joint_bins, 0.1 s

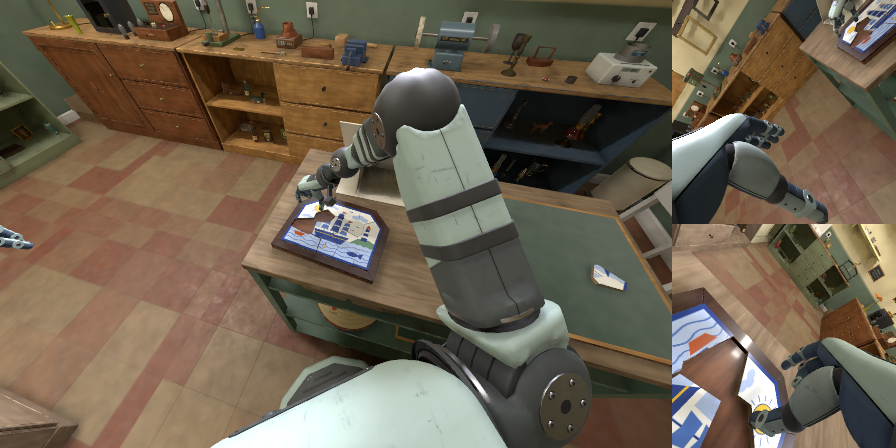R joints 130 -4 -11 92 -39 -5 -31, 576 -122 64, 3 3 -100, 70 71 4, 39, tips 13 4 104, 13 75 105, 5 36 62, -8 34 55. L joints 169 71 47 100 80 -29 -88, 424 377 274, 1 0 -100, -87 50 -1, 81, tips 13 10 103, 18 -89 104, 3 -90 105, -11 -90 102. Torso joints 679. Base. Head -21 53. Camera 122 -26 565, 56 -22 -80, -37 -93 0

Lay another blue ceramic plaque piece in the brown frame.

135 129 120 143 131 137 134 129 128 128 128 128 128 128 128 128 128 128 128 128 128 128 128 128 128 128 128 255 128 128 128 128 128 128 128 128 128 128 128 128 128 128 128 128 128 128
